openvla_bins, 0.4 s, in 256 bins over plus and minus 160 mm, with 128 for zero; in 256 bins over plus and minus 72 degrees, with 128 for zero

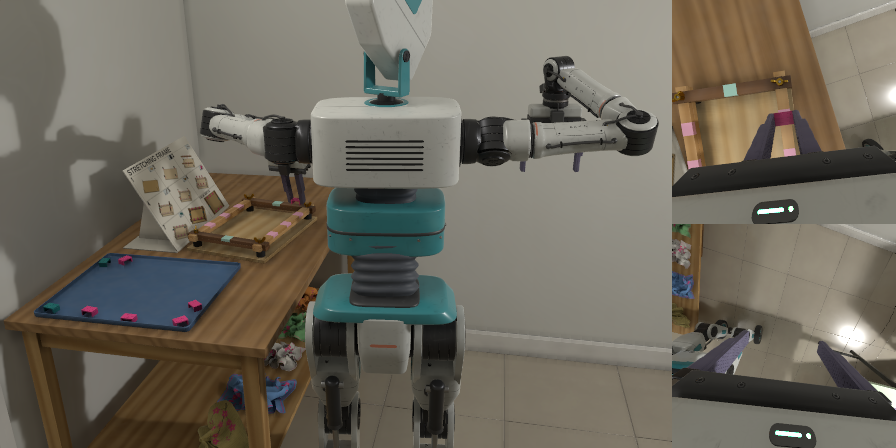R 572 -154 1795, 3 93 38, 99 1 -10, 128. L -131 -84 2215, 14 79 60, 92 12 -37, 33. Base. Camera 1623, -3 -93 -38

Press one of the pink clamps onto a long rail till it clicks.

128 128 128 128 128 128 255 128 138 133 128 128 128 0 128 128 128
